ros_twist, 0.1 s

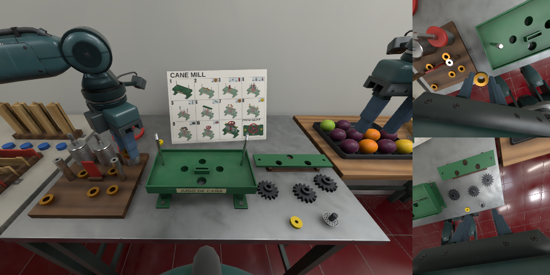R 387 -346 251, 0 0 -100, -4 -100 0, 47. L 398 185 178, 0 0 -100, -59 -80 0, 31. Base. Head 0 38. Camera 116 0 433, 79 0 -61, 0 -100 0

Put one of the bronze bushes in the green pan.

right_twist: {linear: {x: 0.000, y: 0.000, z: 0.000}, angular: {x: 0.00, y: 0.00, z: 0.00}}
right_gripper: {position: 0.047}
left_twist: {linear: {x: 0.031, y: -0.201, z: 0.111}, angular: {x: -0.03, y: 0.00, z: -0.15}}
left_gripper: {position: 0.000}
cmd_vel: {linear: {x: 0.000, y: 0.000}, angular: {z: 0.00}}
head: {pan: 0.00, tilt: 0.00}
